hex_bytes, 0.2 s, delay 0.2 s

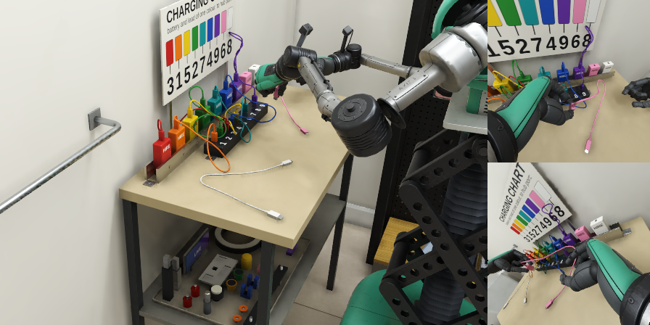R 201 644 1647, -40 21 -89, -91 1 41, 14, tips 15 26 124, 16 67 126, 6 44 74, -10 40 66, -21 39 60. L 113 613 1478, 27 79 55, 92 -3 -40, 2, tips 8 -34 124, 17 -59 126, 6 -44 64, -10 -43 56, -22 -42 51. Base. Camera 744, 2 50 87, 100 -4 0

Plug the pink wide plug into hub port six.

8727FC8247EB7D67E8F098058647E680779C7E68008008008008007F38018007F4800800800800800800FFF800800800800800800800800800800800800800800800800800800
